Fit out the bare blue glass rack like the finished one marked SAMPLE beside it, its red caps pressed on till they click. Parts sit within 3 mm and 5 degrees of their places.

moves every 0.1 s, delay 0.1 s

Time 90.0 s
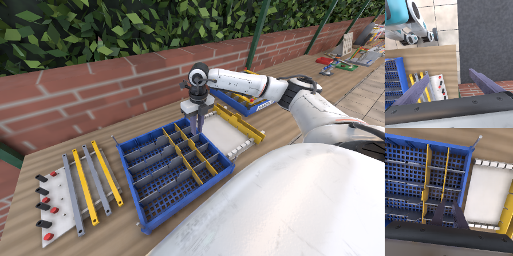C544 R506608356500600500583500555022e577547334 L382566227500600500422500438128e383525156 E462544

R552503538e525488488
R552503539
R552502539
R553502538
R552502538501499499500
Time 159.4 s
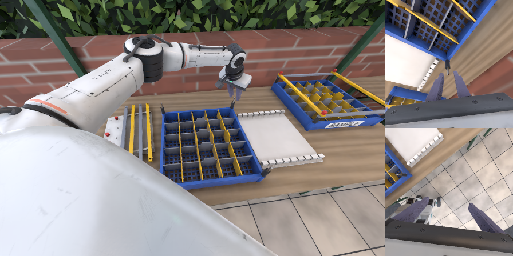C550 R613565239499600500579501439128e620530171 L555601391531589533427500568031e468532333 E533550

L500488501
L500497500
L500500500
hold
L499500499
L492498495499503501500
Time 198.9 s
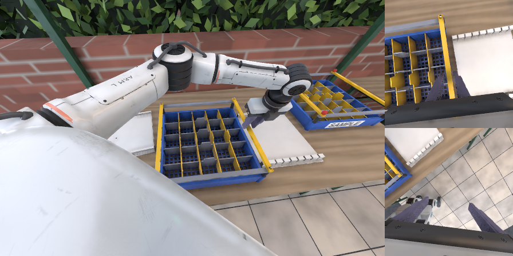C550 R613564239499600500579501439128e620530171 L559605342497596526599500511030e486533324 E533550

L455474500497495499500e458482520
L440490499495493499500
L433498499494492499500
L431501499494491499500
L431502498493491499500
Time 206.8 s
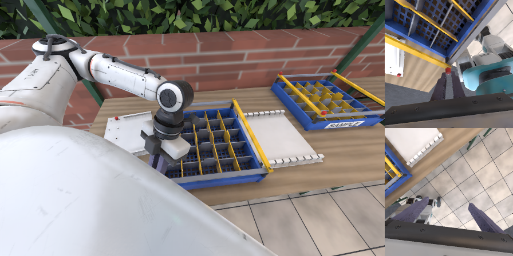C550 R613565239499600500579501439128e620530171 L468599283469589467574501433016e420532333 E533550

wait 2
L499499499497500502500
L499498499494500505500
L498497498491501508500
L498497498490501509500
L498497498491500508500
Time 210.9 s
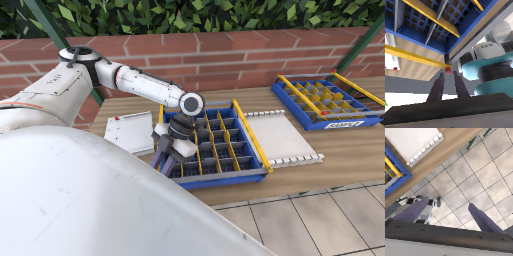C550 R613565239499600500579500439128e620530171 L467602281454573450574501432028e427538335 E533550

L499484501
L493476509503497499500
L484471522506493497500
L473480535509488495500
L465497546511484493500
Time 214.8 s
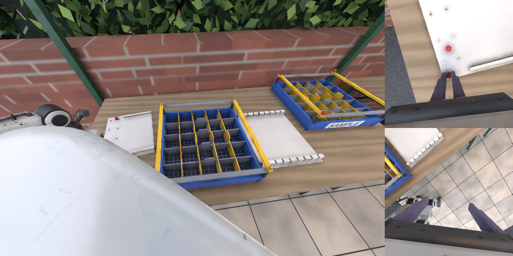C550 R613565239499600500579501439128e620530171 L396632316500600499599500513016e367539252 E533550

L503463504
L508453510e499496505
L519454524e498500528
L530461538e499501552
L538469546
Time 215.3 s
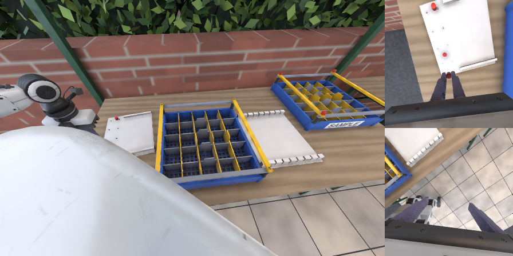C550 R613565239499600500579501439128e620530171 L402610324500600500599500513016e367538255 E533550

L543475547
L547478545
L548480544
L548483544
L549486545
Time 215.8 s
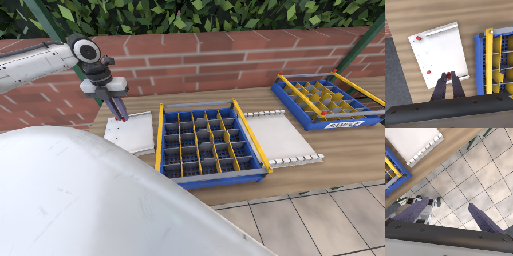C550 R613565239499600500579500439128e620530171 L427597349499600499599501513016e374535292 E533550

L548489547
L547492547e544491547
L543497544e543492540
L537502539e540493531
L525510527
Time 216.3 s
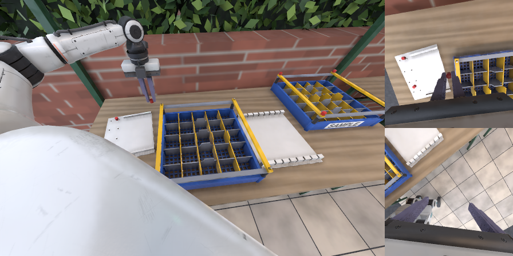C550 R613565239499600500579500439128e619530171 L452594373499600498599501513016e396531320 E533550

L513514516
L504514507
L501510503
L500507501
L500504500
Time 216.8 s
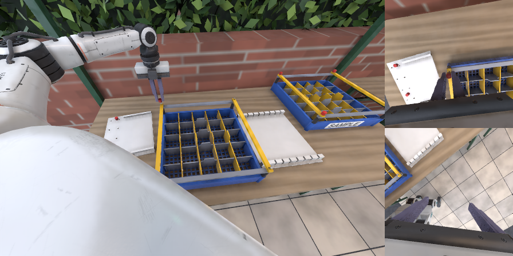C550 R613565239499600500579501439128e620530171 L458599379500600499599501513016e405531326 E533550

L500502500
hold
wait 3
L500501500
L500503500
L500505500
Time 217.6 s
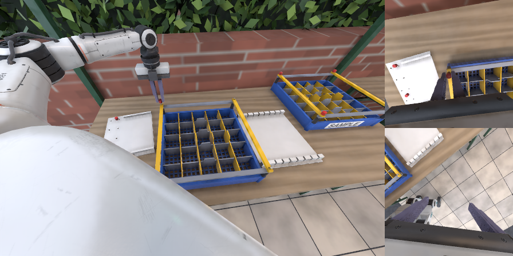C550 R613565239499600500579501439128e620530171 L458600380500600500599500513016e405532326 E533550

L500506500
L500506500
L500506500
L500506500
L499508500499500500500
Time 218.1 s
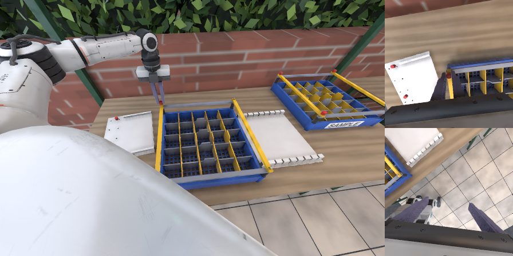C550 R613565239499600500579501439128e619530171 L458603380500600500599500513016e405532327 E533550

L499507500
L499507499
L499509499
L499512499
L499514499
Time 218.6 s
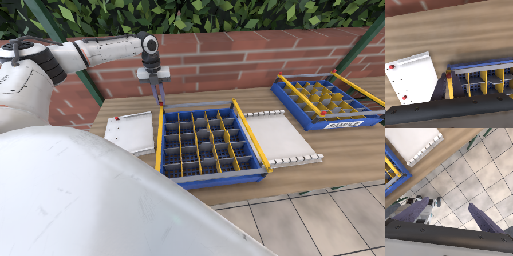C550 R613565239499600500579501439128e619530171 L458604380500600500599500513016e405533327 E533550

L499516499
L499518499
L499521499
L500502502499500500500
L499502501
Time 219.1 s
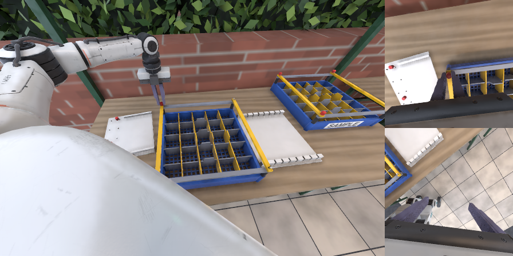C549 R613565239499600500579501439128e619530172 L458605381500600500599500513017e406534328 E533550

hold
hold
hold
hold
L500501500
hold
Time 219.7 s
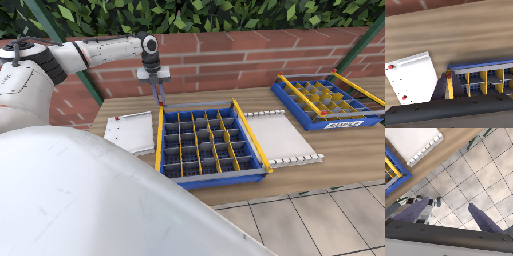C550 R613565239499600500579501439128e619530171 L458605380500600499599500513016e405533327 E533550

hold
hold
L500500500
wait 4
L500500500500500500512
hold
hold
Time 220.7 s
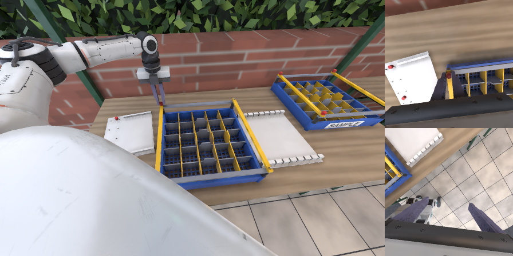C550 R613565239499600500579501439128e620530171 L458605380501600500599499513016e405533326 E533550

hold
L500496500
L499489499
L493480495499497500500
L482472487498490500500
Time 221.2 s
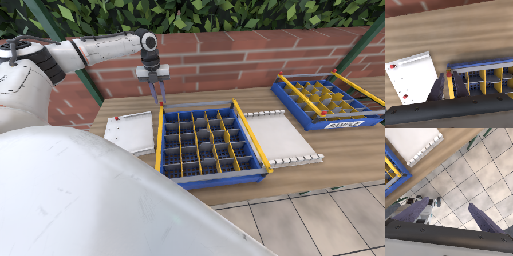C550 R613565239499600500579500439128e619530171 L458601379501600499599500513028e405533326 E533550

L470475477498483500500
L458492468498477499500
L451507463497473498500
L449513461496471498500
L451515462496470498500
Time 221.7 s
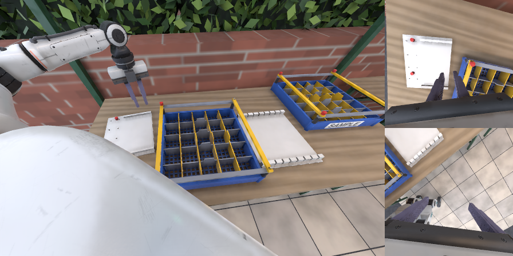C550 R613565239499600500579501439128e620530171 L437596364504600496586499551028e388533312 E533550

L453517465496470498500
Re500499500 L454519468497470498500e474506450
L456521471497470497500e479507450
R500500500 L459523473498470497500e484505452
L461525475498470497500e489503457
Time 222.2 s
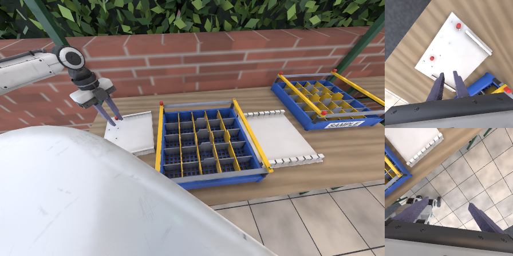C550 R613565239499600500579501439128e620530171 L412606346512599495543499590028e371536285 E533550

L466531478498473497500e493503464
L473539484499479498500e496502474
L482540490499487499500e499503489
Re500500500 L491531495500494500500
L497519499e500500501
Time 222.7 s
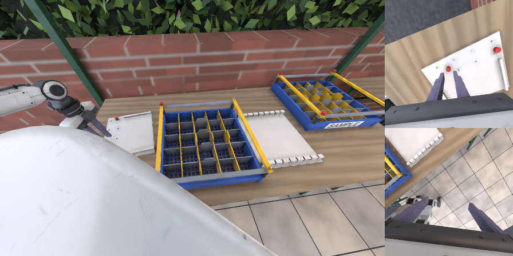C550 R613565239499600500579501439128e619530171 L397625337517598499505500600028e367538268 E533550

L500508500
L500501500500500500500
hold
hold
hold
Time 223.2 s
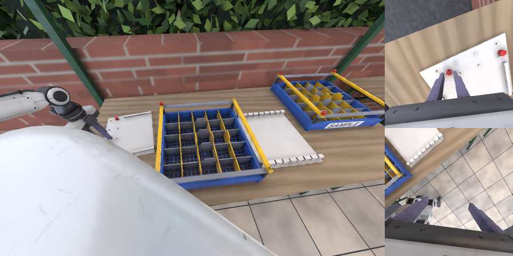C550 R613565239499600500579500439128e619529171 L397628337517599499504500600028e367538268 E533550

L501504501
L501508501
L501509501
L501509500
L500505500
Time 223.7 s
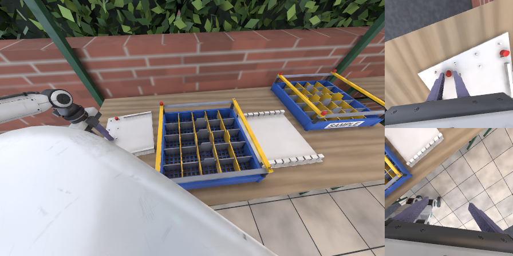C550 R613565239499600500579500439128e619529170 L397632337517599499504500600028e367538269 E533550

hold
hold
L500500500499500500471
hold
L500500500500500500500
hold
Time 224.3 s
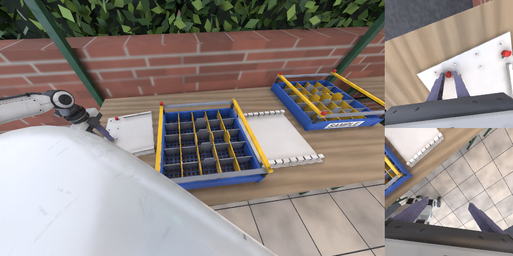C550 R613565238499600500579500439128e619529170 L397632337517599498505501600028e368538271 E533550

hold
hold
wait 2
L500491500
L501480500
L503466500
